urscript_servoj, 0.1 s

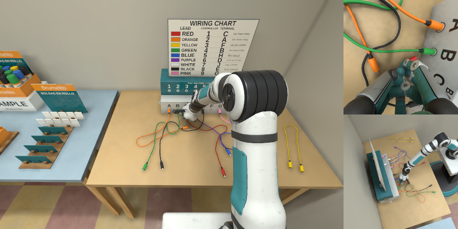R joints -6 32 103 21 25 32, 681 99 861, 35 18 -92, 70 -70 12, 15, tips 0 25 105, 12 -4 147, 7 10 147, 5 -9 126, 23 9 80. Torso joints 608. Base. Head 0 45. Camera 24 187 1557, 71 0 -71, 0 -100 0
servoj([-0.0967, 0.5661, 1.7918, 0.3652, 0.4328, 0.5568])
rq_move(230)
set_thumb([0.000, 0.025, 0.105])
set_index([0.012, -0.004, 0.147])
set_middle([0.007, 0.010, 0.147])
set_ring([0.005, -0.009, 0.126])
set_little([0.023, 0.009, 0.080])
set_torso([0.608])
set_base([0.000, 0.000, 0.0000])
set_head([0.0011, 0.7847])

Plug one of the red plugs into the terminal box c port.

servoj([-0.0961, 0.5857, 1.7805, 0.3796, 0.4281, 0.5325])
rq_move(218)
set_thumb([0.000, 0.027, 0.099])
set_index([0.011, -0.004, 0.147])
set_middle([0.007, 0.010, 0.146])
set_ring([0.011, -0.016, 0.114])
set_little([0.020, 0.007, 0.092])
